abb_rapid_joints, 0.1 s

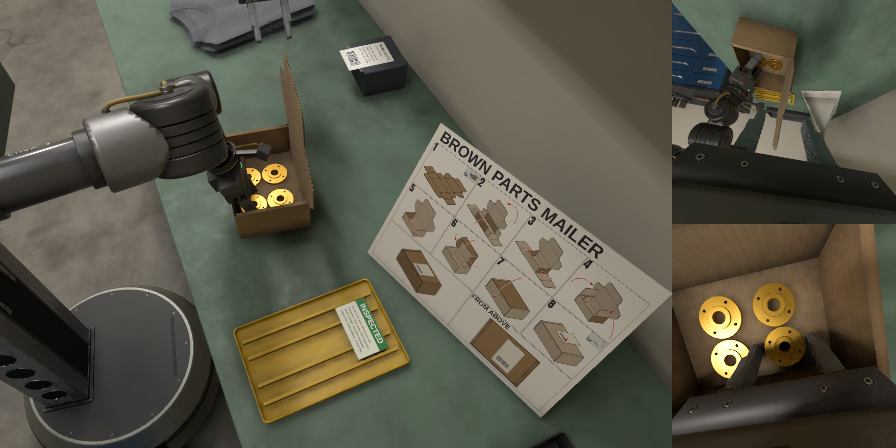R joints 89 -10 -122 88 -65 -16 9, 502 5 20, 29 -8 -95, 0 -100 8, 64. L joints 91 46 -93 77 -54 44 45, 605 234 246, 0 -79 -61, 100 0 0, 50. Torso joints 815. Base. Camera 520 -661 899, 13 54 -83, 97 -23 0
T_ROB_R: MoveAbsJ [89.2,-10.0,-122.2,88.2,-65.1,-16.1,8.9], vmax, fine, tool0;
T_ROB_R: g_MoveTo 63.6;
T_ROB_L: MoveAbsJ [91.0,46.2,-92.6,77.1,-54.5,43.8,45.0], vmax, fine, tool0;
T_ROB_L: g_MoveTo 50.0;
Set_torso [815.3];
Set_base [0.0,0.0,0.0];

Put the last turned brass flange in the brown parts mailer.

T_ROB_R: MoveAbsJ [89.3,-10.1,-122.1,88.2,-65.3,-15.7,9.0], vmax, fine, tool0;
T_ROB_R: g_MoveTo 65.3;
T_ROB_L: MoveAbsJ [91.0,46.2,-92.7,77.0,-54.5,43.9,44.9], vmax, fine, tool0;
